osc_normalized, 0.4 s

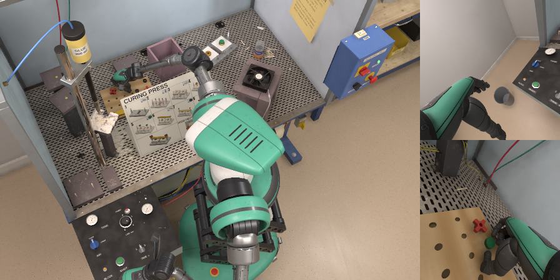R 422 -697 10, 1 -1 -100, 75 -66 2, 21, tips 16 21 106, 17 72 108, 6 44 74, -10 40 66, -22 39 60. L 410 314 254, 0 0 -100, -100 0 0, 96, tips 15 12 123, 21 -106 124, 4 -106 125, -13 -107 122, -28 -104 102. Base. Camera 279 691 1758, -12 -50 -86, -99 17 4

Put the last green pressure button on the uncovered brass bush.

[0.000, 0.000, 0.000, 0.000, 0.000, 0.000, 0.74, 0.006, 0.022, 0.000, 0.007, -0.043, -0.002, 0.000, 0.000, 0.000, 0.000, 0.000, 0.000, 0.000, 0.000, 0.000, 0.000, 0.000, 0.000, 0.000, 0.000, 0.000, -1.00, 0.000, 0.000, 0.000, 0.000, 0.000, 0.000, 0.000, 0.000, 0.000, 0.000, 0.000, 0.000, 0.000, 0.000, 0.000, 0.000, 0.000, 0.000]
